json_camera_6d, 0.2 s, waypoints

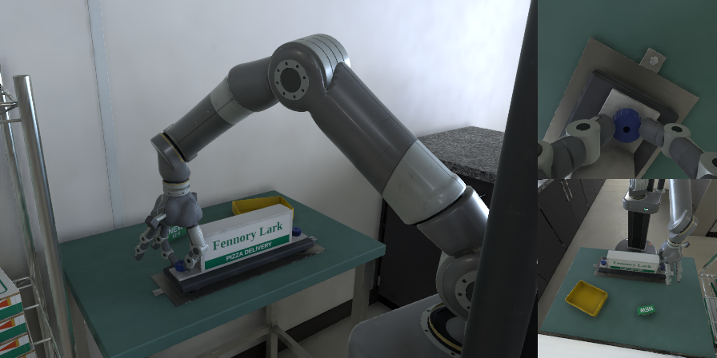R -211 193 1021, -2 94 33, -88 -17 44, 20, tips 0 -24 175, 30 105 172, 0 20 177, -30 105 172. Camera 591, 1 -94 -33
{"arm": {"position": [-0.211, 0.193, 1.021], "rotation": [-0.471, 0.285, -0.835, -0.882, -0.171, 0.439], "gripper": 0.020, "thumb": [0.000, -0.024, 0.175], "index": [0.030, 0.105, 0.172], "middle": [0.000, 0.020, 0.177], "ring": [-0.030, 0.105, 0.172]}}

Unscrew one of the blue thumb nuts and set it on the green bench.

{"arm": {"position": [-0.211, 0.193, 1.021], "rotation": [-0.474, 0.285, -0.833, -0.880, -0.171, 0.443], "gripper": 0.005, "thumb": [0.000, -0.005, 0.168], "index": [0.030, 0.099, 0.174], "middle": [0.000, -0.009, 0.164], "ring": [-0.030, 0.099, 0.174]}}
